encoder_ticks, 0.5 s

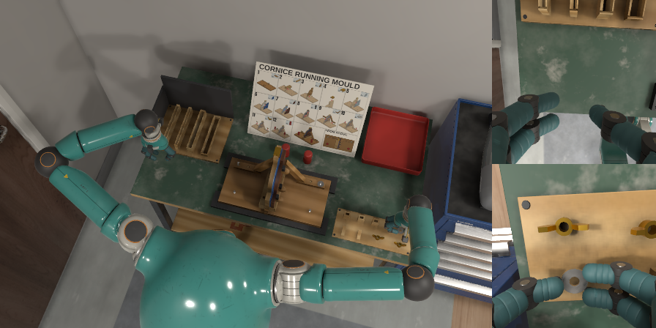R joints 59 107 -61 95 105 -64 -86, 405 -553 24, 0 0 -100, -1 100 0, 15, tips 0 -17 129, 12 15 131, -12 14 130. L joints 118 98 -83 125 -72 87 -37, 396 304 177, 0 0 -100, 1 -100 0, 28, tips 0 23 146, 12 -22 147, -12 -22 147. Torso joints 414. Base. Camera -265 -246 1718, 41 15 -90, 28 -96 -3
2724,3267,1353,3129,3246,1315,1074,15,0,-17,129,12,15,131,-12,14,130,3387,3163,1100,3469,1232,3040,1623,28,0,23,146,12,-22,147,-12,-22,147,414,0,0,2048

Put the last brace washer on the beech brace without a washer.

2732,3279,1363,3139,3251,1298,1073,0,0,-14,128,12,12,129,-12,12,129,3387,3163,1100,3469,1232,3039,1622,28,0,23,146,12,-22,147,-12,-21,146,414,0,0,2048
